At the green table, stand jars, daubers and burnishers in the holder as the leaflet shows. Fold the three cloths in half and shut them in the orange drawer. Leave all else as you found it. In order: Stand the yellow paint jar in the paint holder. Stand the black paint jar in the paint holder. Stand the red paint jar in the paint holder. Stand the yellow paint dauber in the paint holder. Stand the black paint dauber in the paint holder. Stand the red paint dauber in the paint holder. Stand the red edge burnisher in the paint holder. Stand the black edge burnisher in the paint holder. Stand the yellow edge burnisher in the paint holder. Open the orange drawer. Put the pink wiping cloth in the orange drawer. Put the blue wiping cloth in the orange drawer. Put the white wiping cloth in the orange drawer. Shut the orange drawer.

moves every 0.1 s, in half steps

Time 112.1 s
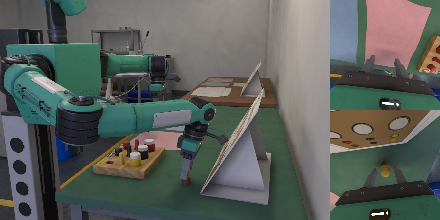C512 R515606482480598505473500404050e449545426 L493580606500600499472499404058e478531697

R498498499 L523494547
L513496529501500498504
L505496515
L500498504500500500497
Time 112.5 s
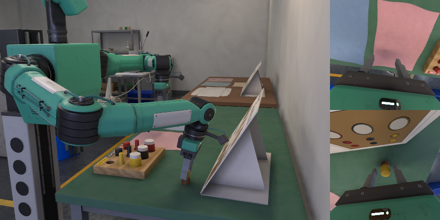C512 R515605482480598505473500404050e449545426 L497580613501600499472500404062e471530702

L498498499
hold
hold
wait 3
R497498498 L498498496
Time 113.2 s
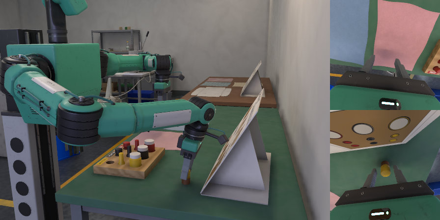C512 R515605482480598505473500404050e449545426 L497580613500600499472499404059e471530702

hold
R498500496 L498498496
hold
hold
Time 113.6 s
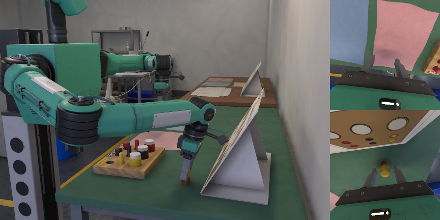C512 R514606482480598505473500404050e449545426 L497580613500600499472499404059e471530702

R497498501500500500496
hold
R498498499500500500496
R498498499501500498496
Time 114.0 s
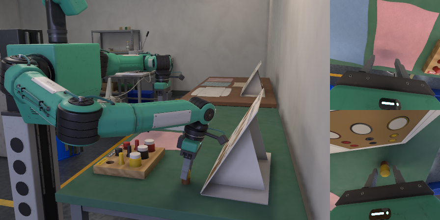C512 R514606482480598505473499404044e449545426 L497580613500600499472499404059e471530702

R498498499501500498496
R498498499500500500496
R498498499500500500496
R497498501500500500496
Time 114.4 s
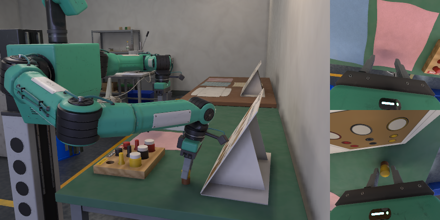C512 R515606482480598505473500404036e448545426 L497580613500600499472499404059e471530702

R496498500500500500496
R497498498500500500496
R498498499500500500496
R498498499500500500496
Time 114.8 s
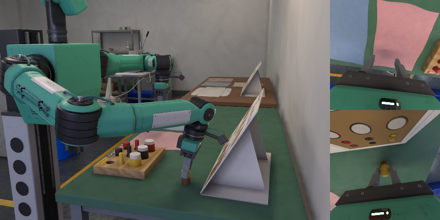C512 R514605482480598505473500404028e448545426 L497580613500600499472499404059e471530702

R498500499500500500496
R498500499500500500496
hold
R498500499500500500496
R498500499500500500505
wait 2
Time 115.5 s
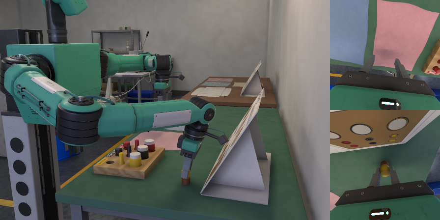C512 R514605482480598505473500404026e449545426 L497580613500600499472499404059e471530702

R498492499501500498500
R498482499
R498468499
R496456500
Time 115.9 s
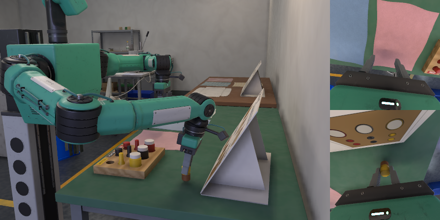C512 R514601482481598506473500404026e448543425 L497580613500600499472499404059e471530702

R488448504e502474497
R480446509e496470491
R466452514 Le504494498
R450460521
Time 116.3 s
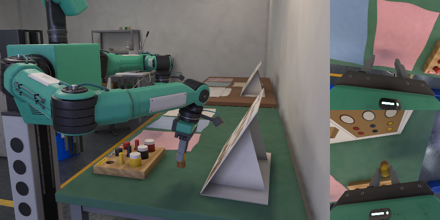C512 R509591484481598505473500404026e447538423 L497580613500600499472499404059e471530702

R436468529
R425476534
R419480538502500501500
R416482538
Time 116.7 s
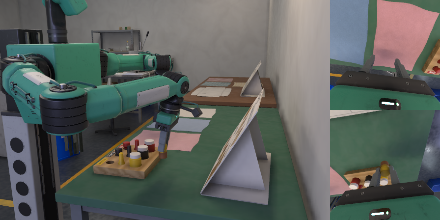C512 R494586491481598506473500404026e443536419 L497580613500600499472499404059e471529702

R415486537
R413490536
R410496537
R407498538
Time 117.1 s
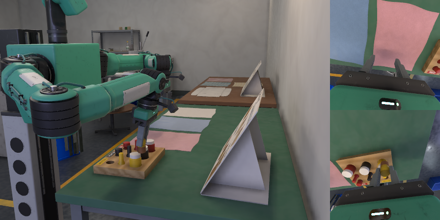C512 R476585499481598506472500404026e439537416 L497580613500600499472499404059e471529702

R406500539
R408502540e497504498
R412504538e500504500
R419508533e504508505
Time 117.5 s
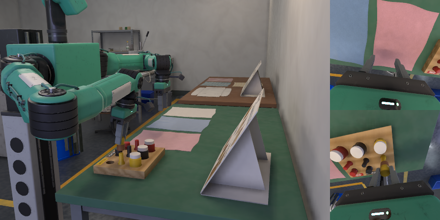C512 R457585507481598506473500404026e438538416 L497580613500600499472499404059e471529702

R433518525
R451528519
R470536510
R485538505
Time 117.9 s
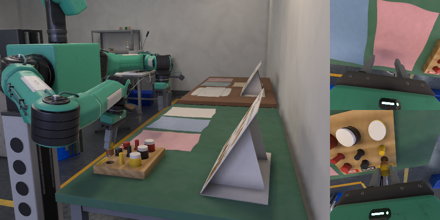C512 R448592510480598506473500404026e438542417 L497580613500600499472499404059e471529702

R495534501
R498528499
R498518499
R498508499
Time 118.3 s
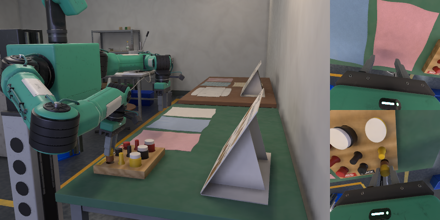C512 R448597511480598506472500404026e437546417 L497580613500600499472499404059e471529702

hold
R498500499
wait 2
R498500499
R498502499
R498504499
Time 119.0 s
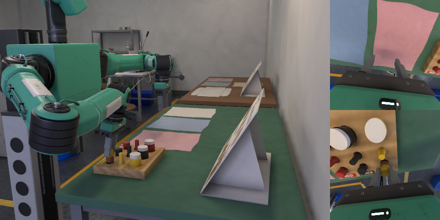C512 R448598510480598506473500404026e437546417 L497580613500600499472499404059e471529702

R498504499
R498506499
R498506499
R498504499
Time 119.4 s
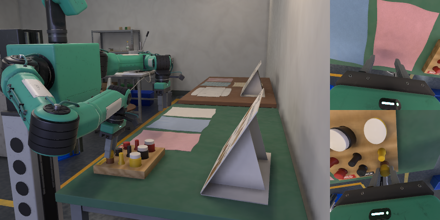C512 R448599510480598506472500404026e436547417 L497580613500600499472499404059e471529702

R497504501
hold
hold
R498498499
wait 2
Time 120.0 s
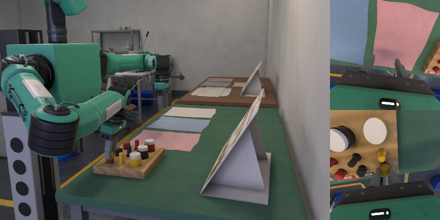C512 R448600510480598506473500404026e436548417 L497580613500600499472499404059e471529702

R498504499
R498510499
R498512499
R498512499
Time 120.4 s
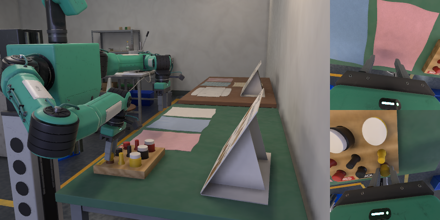C512 R448601510480598506473500404026e436549417 L497580613500600499472499404059e471529702

R498510499
R497508501
R497506501
hold
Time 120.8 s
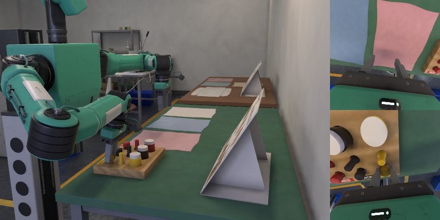C512 R448603510480598506473500404026e436550417 L497580613500600499472499404059e471529702

R498502499
hold
hold
R498502499500500500520
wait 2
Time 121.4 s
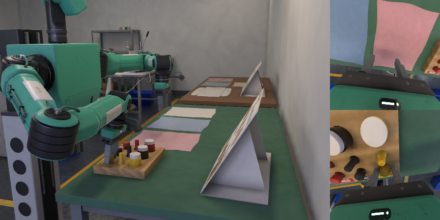C512 R448603510480598506473500404039e436550417 L497580613500600499472499404059e471529702

hold
hold
hold
R498492499
R498482499
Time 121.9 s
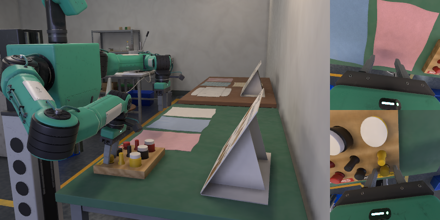C512 R448603510480598506473500404046e436550417 L497580613500600499472499404059e471529702

R498470499
R497460501
R501448503499500497500
R509444505499500497503e521462508
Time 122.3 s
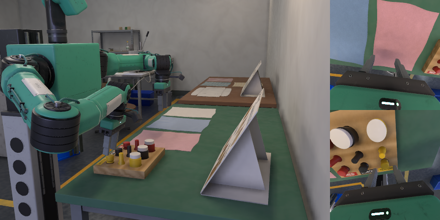C512 R448595511481598506473500404046e437546417 L497580613500600499472499404059e471529702

R523446512497500493500
R540452519497500489507
R555458529497500486500
R565462532494500482504
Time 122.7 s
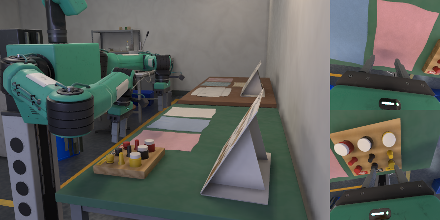C512 R458584515489599503472500404059e445538422 L497580613500600499472499404059e472529702

R565470532494500482500
R557476530496500484500
R540482519498500487500
R525486513498500492500
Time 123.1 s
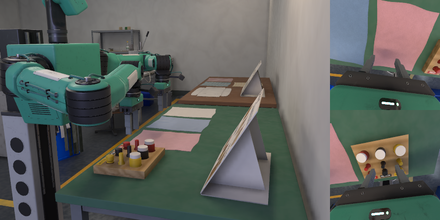C512 R469580521499600500473500404058e454534429 L497580613500600499472499404059e472529702

R511494504
R502498501501500498504
R497500498501500498500
hold
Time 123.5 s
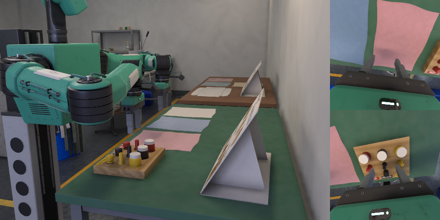C512 R470579521501600500473500404062e455533430 L497580613500600499472499404059e471529702

R497498498500500500497
R498498499
hold
hold
hold
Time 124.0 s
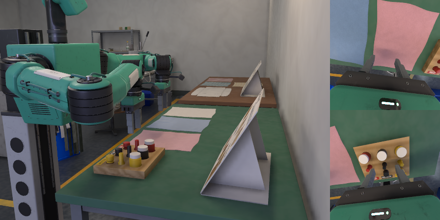C512 R470579521500600500473500404059e455533430 L497580613500600499472499404059e471529702

B499501500
B496505500
B492510500
B488516500
